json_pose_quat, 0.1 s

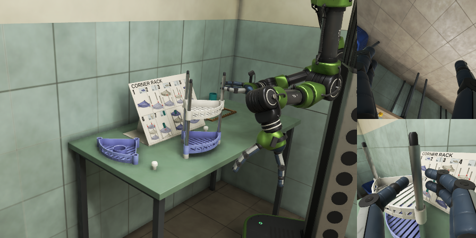R 409 -56 279, 97 23 2, 23 -97 0, 26, tips 0 -21 145, 12 22 147, -12 22 147. L 244 489 148, 22 24 -94, -97 -8 -25, 126, tips 0 75 145, 12 -74 147, -12 -74 147. Base. Camera 314 1475 660, 18 -92 -34, -98 -21 5
{"right": {"position": [0.409, -0.056, 0.279], "rotation": [0.082, -0.694, -0.081, -0.711], "gripper": 0.026, "thumb": [0.000, -0.021, 0.145], "index": [0.012, 0.022, 0.147], "middle": [-0.012, 0.022, 0.147]}, "left": {"position": [0.244, 0.489, 0.148], "rotation": [0.166, -0.735, 0.657, -0.001], "gripper": 0.126, "thumb": [0.000, 0.075, 0.145], "index": [0.012, -0.074, 0.147], "middle": [-0.012, -0.074, 0.147]}, "base": [0.000, 0.000, 0.000]}

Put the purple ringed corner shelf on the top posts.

{"right": {"position": [0.401, -0.058, 0.280], "gripper": 0.066, "thumb": [0.000, -0.043, 0.145], "index": [0.012, 0.042, 0.147], "middle": [-0.012, 0.042, 0.147]}}
